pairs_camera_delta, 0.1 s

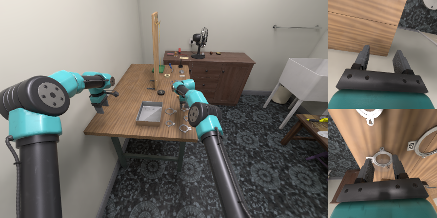R 160 -23 1063, -1 70 71, -100 4 -6, 47. L -372 -7 839, 0 77 64, -9 64 -77, 60. Camera 692, 0 -77 -63

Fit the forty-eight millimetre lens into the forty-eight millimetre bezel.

R: position x=+0 y=+2 z=+2 grip=-4 | L: position x=+0 y=+0 z=+0
